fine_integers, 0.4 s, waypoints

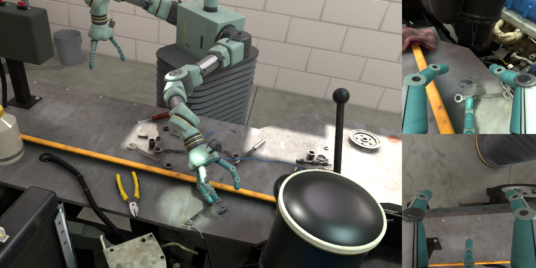R 507 -107 122, 0 0 -100, 0 100 0, 142, tips 0 -82 147, 71 41 147, -71 41 147. L 577 689 41, 5 83 -56, 80 30 52, 88, tips 0 51 147, 44 -26 147, -48 -27 147. Camera 1146 1161 796, -56 -57 -60, -75 65 9
50743,-10708,12159,-37,-31392,23,14210,0,-8183,14668,7070,4081,14674,-7070,4080,14674,57658,68929,4102,-11424,-22061,-12053,8835,0,5059,14654,4414,-2555,14671,-4784,-2699,14695

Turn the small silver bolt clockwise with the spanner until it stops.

50733,-10733,12165,-33,-31389,27,14210,0,-8180,14669,7068,4079,14675,-7068,4079,14675,57314,68867,3133,-11374,-22349,-11677,9049,0,5106,14715,4488,-2582,14699,-4992,-2854,14655
